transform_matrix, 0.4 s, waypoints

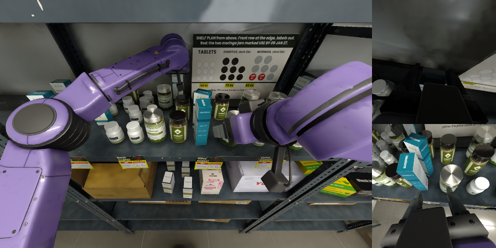R 375 -115 1333, 69 15 -71, 23 -97 2, 62. L 728 37 1361, 83 1 -56, 1 -100 0, 69. Base. Head 0 40. Camera 135 0 1552, 77 0 -64, 0 -100 0
right matrix: 0.691 0.230 0.685 0.375 0.175 -0.973 0.150 -0.115 0.701 0.017 -0.713 1.333; gripper: 0.062
left matrix: 0.561 0.007 0.828 0.728 0.003 -1.000 0.006 0.037 0.828 -0.001 -0.561 1.361; gripper: 0.069
base: 0.000 0.000 0.000
head: 0.000 0.698

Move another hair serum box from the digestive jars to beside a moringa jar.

right matrix: 0.695 0.232 0.680 0.379 0.175 -0.973 0.154 -0.100 0.697 0.012 -0.717 1.334
left matrix: 0.561 0.006 0.828 0.716 0.002 -1.000 0.006 0.036 0.828 -0.002 -0.561 1.362
